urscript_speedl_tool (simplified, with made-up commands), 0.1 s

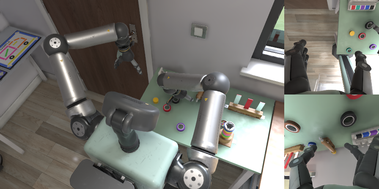R 136 1148 775, 39 86 34, -69 3 72, 76, tips 0 -51 145, 23 103 129, 0 43 146, -23 103 129. L -176 979 866, 0 100 0, 87 0 -49, 126, tips 0 76 145, 23 -74 147, 0 -74 147, -23 -74 147. Base. Camera 1250, -8 82 57, 99 10 0

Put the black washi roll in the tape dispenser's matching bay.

right: speedl(in_tool([0.126, 0.182, 0.063, -0.05, -0.29, 0.12]), a=5)
right: rq_move(123)
right: set_thumb([0.000, 0.024, 0.000])
right: set_index([0.000, 0.000, 0.000])
right: set_middle([0.000, 0.000, 0.000])
right: set_ring([0.000, 0.000, 0.000])
left: speedl(in_tool([0.000, -0.003, 0.001, 0.00, 0.00, 0.00]), a=5)
left: rq_move(0)
left: set_thumb([0.000, 0.000, 0.000])
left: set_index([0.000, 0.000, 0.000])
left: set_middle([0.000, 0.000, 0.000])
left: set_ring([0.000, 0.000, 0.000])
set_base([0.000, 0.000, 0.00])
